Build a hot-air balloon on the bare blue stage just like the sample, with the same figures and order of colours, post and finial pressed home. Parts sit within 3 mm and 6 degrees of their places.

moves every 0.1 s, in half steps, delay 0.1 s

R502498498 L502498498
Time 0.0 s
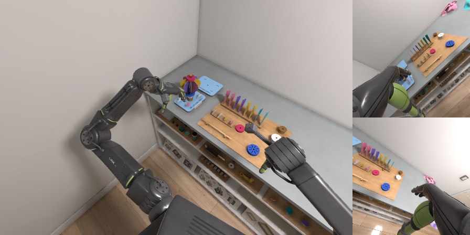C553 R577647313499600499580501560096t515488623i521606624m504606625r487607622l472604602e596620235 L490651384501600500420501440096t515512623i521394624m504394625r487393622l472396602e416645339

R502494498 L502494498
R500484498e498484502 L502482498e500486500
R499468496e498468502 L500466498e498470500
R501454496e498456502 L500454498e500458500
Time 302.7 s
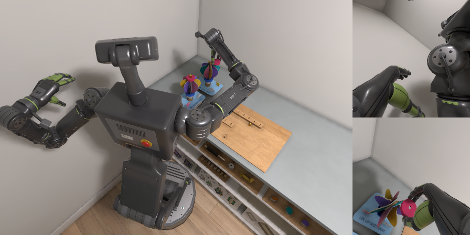C553 R553664482500600499567501574042t515517624i524574626m506574625r490542556l478542551e572640399 L379627384509571570460567438096t515512623i521394624m504394625r487393622l472396602e347677359

hold
hold
R502500500
hold
hold
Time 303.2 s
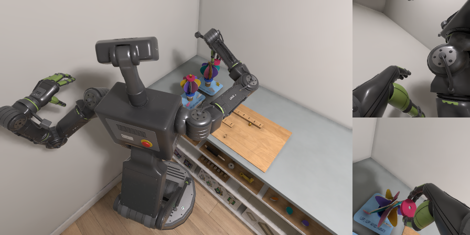C553 R553664481500600499567500574042t515517624i524574626m506574626r489543556l478542551e572640400 L379627384509571570460567438096t515512623i521394624m504394625r487393622l472396602e347677359

hold
hold
R502498498
R503498495
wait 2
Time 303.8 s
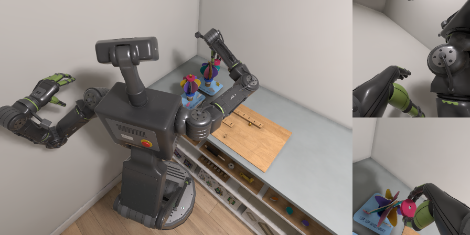C553 R553664481500600499567500574042t515517624i524574626m506574626r489543556l478542551e572640399 L379627384509571570460567437096t515512623i521394624m504394625r487393622l472396602e347677359

hold
R489500512500500498500
R477502523499500496500
R470502528499500496500
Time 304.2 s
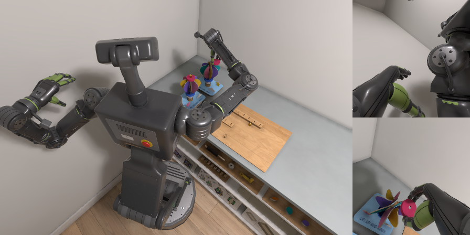C553 R551665483501600499567500574042t515517624i524574626m506574626r489543556l478542551e571640400 L379627384509571570460567438096t515512623i521394624m504394625r487393622l472396602e347677359

R471502526501500496500
R482504519
R493506507
R500506500
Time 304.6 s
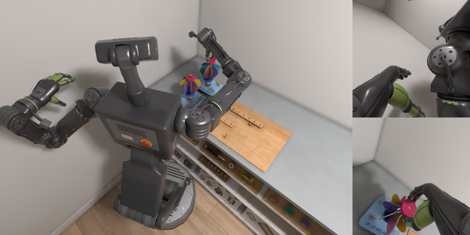C553 R546666488504600499567498574042t515517624i524574626m506574626r489543556l478542551e566639405 L379627384509571570460567437096t515512623i521394624m504394625r487393622l472396602e347677359

R502508500
R502510500
R502510500
R502512498
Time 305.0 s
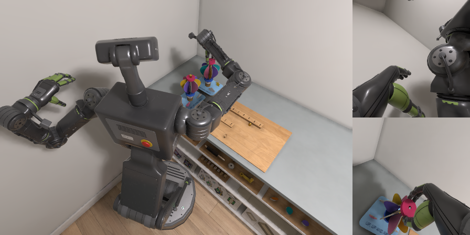C553 R546668488504600500567498574042t515517624i524574626m506574626r489543556l478542551e566640406 L379627384509571570460567438096t515512623i521394624m504394625r487393622l472396602e347677359

R502516498t502512499i499494499
R502516498
R502514498
R502508498
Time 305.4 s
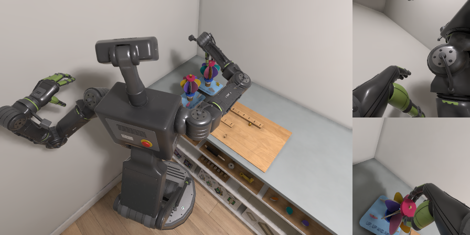C553 R546671487504600500567498574042t516517625i524574626m506574626r489543556l478542551e566642405 L379627384509571570460567437096t515512623i521394624m504394625r487393622l472396602e347677359

hold
R502500500
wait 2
Rt500509499i499495499m500495499
Rt500503500i500498500m500498500
Rt500499500i500501500m500501500
Rt500497500i500503500m500503500
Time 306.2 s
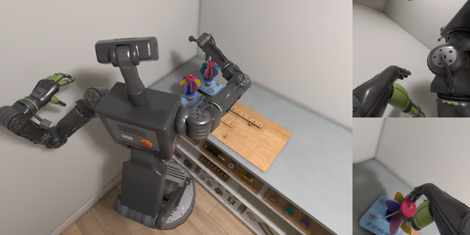C553 R546672487504600500567498574044t516516625i524574626m506574626r489543556l478542551e566643405 L379627384509571570460567438096t515512623i521394624m504394625r487393622l472396602e347677359

Rt500495500i500505500m500505500
Rt500491500i500511500m500511500r500498503l500499504
Rt499494500i500508500m500509500r500499503l500499503
Rr500498506l501498506
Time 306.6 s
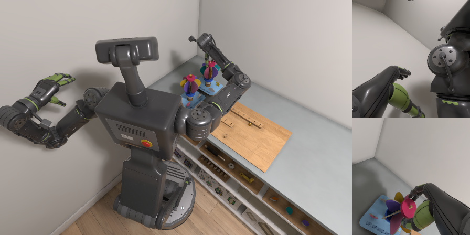C553 R546672488504600500567498574059t516509625i524583626m506583626r490542558l478541553e566643405 L379627384509571570460567437096t515512623i521394624m504394625r487393622l472396602e347677359

Rm500501500r500500504l501499503
Rt500501500r500500504l500500503
Rr500500502l500500502
Rr500500502l501499502
Rl501500501
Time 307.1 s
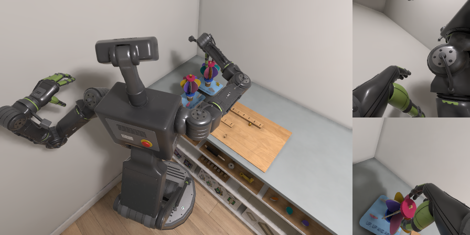C553 R546672488504600500567498574062t515508625i524585626m506586626r490541564l478539558e566643405 L379627384509571570460567437096t515512623i521394624m504394625r487393622l472396602e347677359

R502494498t500504500i499494500m500494500r500499502l501500501
R502474498t500510500i499488500m500488500
R507458495500498500500t500510500i500488500m500488500
R528470480500486500500t500510500i500488500m500488500e529482476
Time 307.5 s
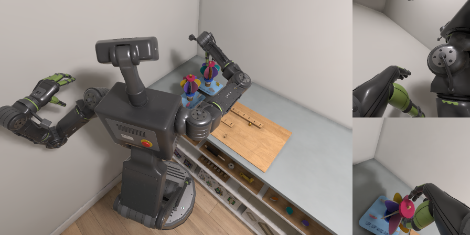C553 R546668487504600500567498574047t515515625i523577626m506577626r490540566l479539559e566642405 L379627384509571570460567437096t515512623i521394624m504394625r487393622l472396602e347677359

R552498465500472500500t500510500i500494500m500494500
R567516457500464500500t500502499i500497499m500497499
R571520456500462502500t501515496i499491498m500491497r500500498l500500499
R567524457500464502500t500504499i500497500m500497499r501500500l500500501
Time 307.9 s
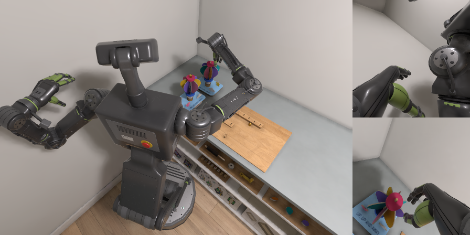C553 R557668480504600500550498587030t515524624i524568625m506568625r490540566l479539559e576642396 L379627384509571570460567438096t515512623i521394624m504394625r487393622l472396602e346677358

R563524455500464500500t501512497i499494499m500495498r500500498l500500499
R560524453500464500500t499496502i501504501m500504502r500500501l500500501
R560524451500464500500
R555526446500464500500e529504419
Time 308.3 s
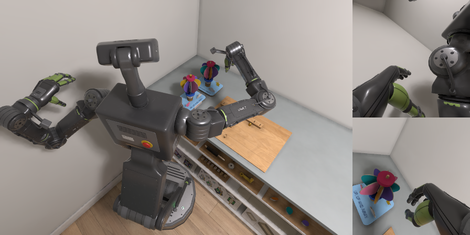C553 R571674471503600501525498597019t516531623i523565625m506565625r490540565l478539559e586646379 L379627384509571570460567438096t515512623i521394624m504394625r487393622l472396602e346677358

R551526443500464502500m500501500
R546526441498462502500t500499500
R542528438498462500500
R542526436500464500500
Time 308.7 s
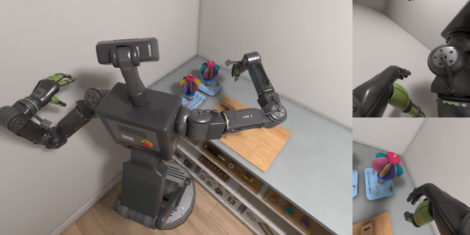C553 R581680458501600501497499600026t515527625i524567626m506567625r490540566l478539560e591647362 L379627384509571570460567438096t515512623i521394624m504394625r487393622l472396602e347677358

R539526434500464500500
R539526434498464500500
R537528434498464500500
R534528435498462500500
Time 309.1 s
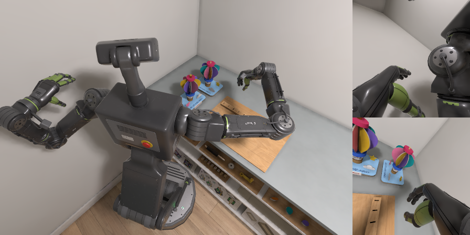C553 R590685444501600501471499596026t515527624i524567626m506567625r490540566l478539560e593647349 L379627383509571570460567438096t515512623i521394624m504394625r487393622l472396602e346677358

R527526434500462498500
R521526431500462498500
R516526427498464500500
R512524426498464500500
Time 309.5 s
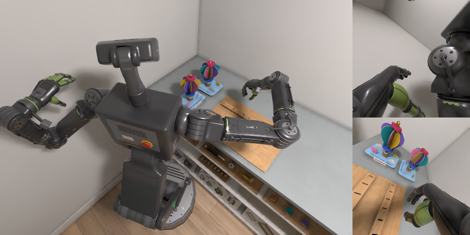C553 R596691429501600502445499584026t515527624i524567626m506567625r490540566l478539560e593646339 L379627384509571570460567438096t515512623i521394624m504394625r487393622l472396602e346677358

R510524426498462500500
R508526426498462500500
R506528426498464498500
R504536429498466498500
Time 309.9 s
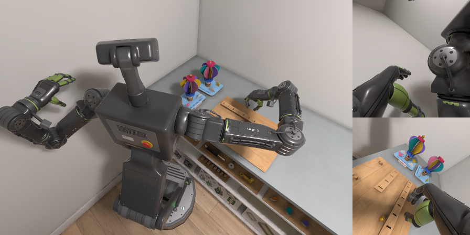C553 R598697412500600501425499566026t515527624i524567626m506567625r490540566l478539560e592643331 L379627383509571570460567438096t515512623i521394624m504394625r487393622l472396602e346677358

R504544437498468500500
R503552461498480500500
R502554486498492500500
R500536500
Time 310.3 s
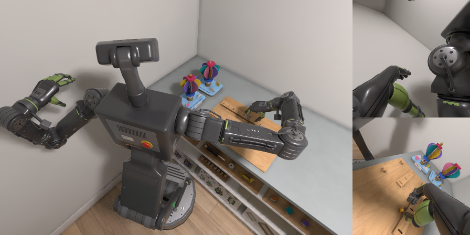C553 R599707400500600501414500551026t515527624i524567626m506567625r490540566l478539560e592640326 L379627383509571570460567438096t515512623i521394624m504394625r487393622l472396602e346677358

hold
hold
hold
hold
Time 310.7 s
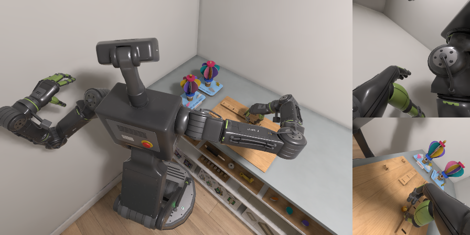C553 R599710400500600500414500550026t515527624i524567626m506567625r490540566l478539560e592642327 L379627383509571570460567438096t515512623i521394624m504394625r487393622l472396602e346677358

hold
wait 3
R497498506
hold
hold
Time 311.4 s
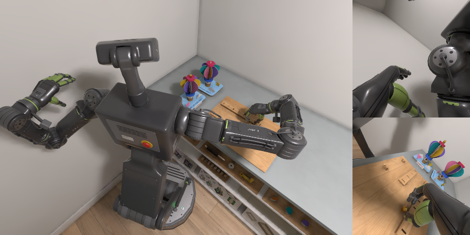C553 R599710400500600500414500551026t515527624i524567626m506567625r490540566l478539560e592642327 L379627383509571570460567438096t515512623i521394624m504394625r487393622l472396602e346677358

hold
R498514502
R498526500
R498532500
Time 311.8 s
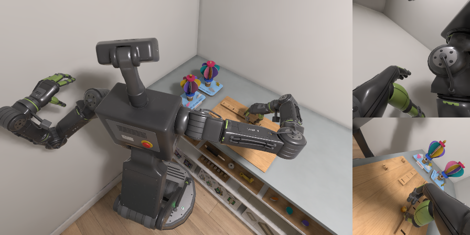C553 R599711401500600500414500551026t515527624i524567626m506567625r490540566l478539560e592642327 L379627383509571570460567438096t515512623i521394624m504394625r487393622l472396602e346677358

R500528502
R501516504
hold
hold
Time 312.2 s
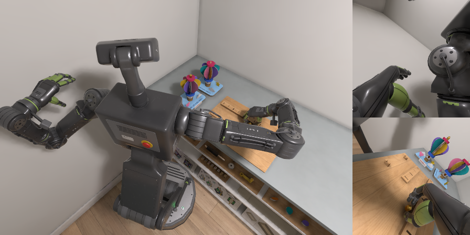C553 R599716400500600500414500550026t515527624i524567626m506567625r490540566l478539560e592644328 L379627383509571570460567438096t515512623i521394624m504394625r487393622l472396602e346677358

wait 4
Rt500506500i500494500m500495500
hold
Rt500505500i500494500m500495500
Rt500505500i500494500m500495500
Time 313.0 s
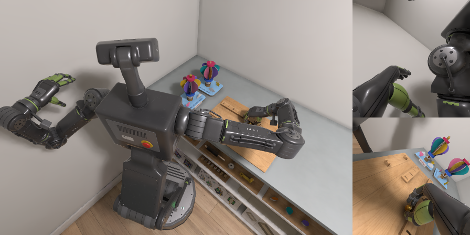C553 R599716400500600500414500550018t515531625i524563626m506564625r490540566l478539560e592644329 L379627383509571570460567438096t515512623i521394624m504394625r487393622l472396602e346677358

Rt500505500i500494500m500495500
Rt500505500i499494500m500495500
Rt500500499i499499499m500494499
Rt501505498i499496498m500498498l501500499
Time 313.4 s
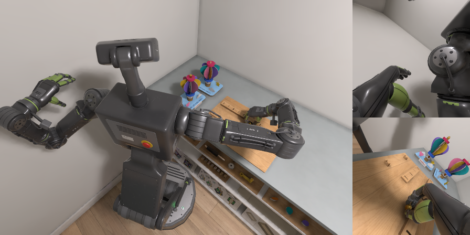C553 R599716400500600500414500550010t515534625i524558626m506559626r490540566l478539560e592644328 L379627383509571570460567438096t515512623i521394624m504394625r487393622l472396602e346677358

Rt501511497i499495498m500498498r500500497l501500497
Rt501510498i499496499m500500499
Rt501508498i499496499m500498499r500500497l500500497
Rr500500497l500500498
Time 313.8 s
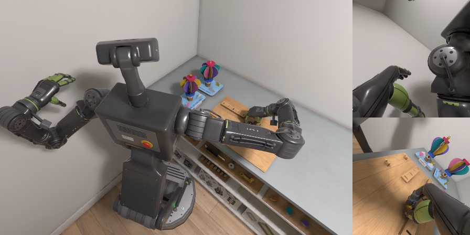C553 R599716400500600500414500550009t515535625i524558626m506559625r490540564l479539557e592644328 L379627383509571570460567438096t515512623i521394624m504394625r487393622l472396602e346677358

Rl500500498
hold
Rr500501498l500501498
hold
R498486502
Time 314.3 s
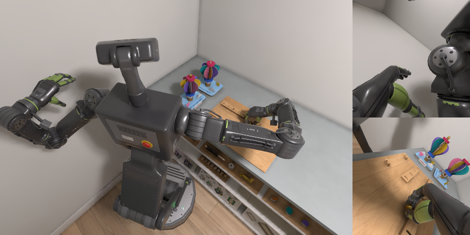C553 R599716400500600500414500550009t515535625i524558626m506559625r490540560l479540555e592644329 L379627383509571570460567438096t515512623i521394624m504394625r487393622l472396602e346677358

R498460502r500501499l500501499
R491442521500506500500
R477438552500518500500
R468442577498526500500
